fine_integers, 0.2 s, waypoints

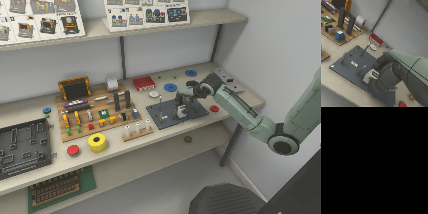R 431 283 70, 0 1 -100, 97 22 0, 23, tips 19 37 148, 30 78 150, 8 79 150, -13 51 68. Base. Camera -263 606 747, 72 -21 -67, -23 -97 6
43104,28310,7018,-19530,-24509,-179,2279,1930,3655,14787,3010,7836,14962,803,7852,14984,-1345,5143,6771,0,0,0

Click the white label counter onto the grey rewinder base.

43085,28410,6979,-19512,-24516,-168,821,2002,5337,14293,2920,7004,14747,768,7014,14709,-1343,5147,6764,-2,0,0
